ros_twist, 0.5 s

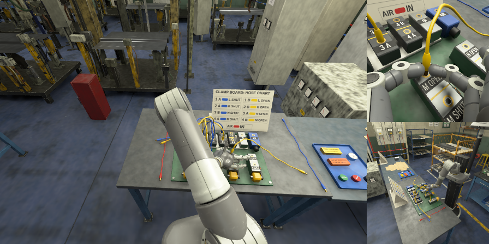R 492 -268 82, 47 -75 -47, -82 -56 8, 5, tips 0 -18 159, 30 95 176, 0 11 161, -30 95 177. Base. Head -13 45. Camera 19 138 905, 69 -16 -71, -22 -97 0

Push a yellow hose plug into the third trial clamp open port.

twist: {linear: {x: 0.002, y: -0.006, z: 0.013}, angular: {x: 0.00, y: 0.00, z: 0.00}}
gripper: {position: 0.010}
thumb: {thumb_x: 0.000, thumb_y: -0.034, thumb_z: 0.020}
index: {index_x: 0.000, index_y: 0.000, index_z: 0.000}
middle: {middle_x: 0.000, middle_y: 0.045, middle_z: 0.026}
ring: {ring_x: 0.000, ring_y: 0.000, ring_z: 0.000}
cmd_vel: {linear: {x: 0.000, y: 0.000}, angular: {z: 0.000}}
head: {pan: 0.00, tilt: 0.00}
